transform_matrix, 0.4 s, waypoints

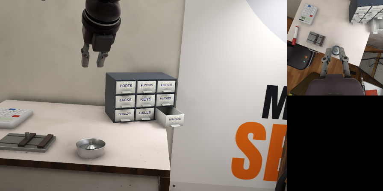R 733 366 214, -24 58 -77, 92 38 0, 19. Camera 856 -254 305, -2 97 -25, 100 4 6
matrix: -0.294 0.925 -0.242 0.733 0.717 0.381 0.584 0.366 0.632 -0.001 -0.775 0.214; gripper: 0.019

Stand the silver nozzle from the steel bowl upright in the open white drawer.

matrix: -0.290 0.925 -0.246 0.732 0.708 0.380 0.595 0.367 0.644 -0.002 -0.765 0.107
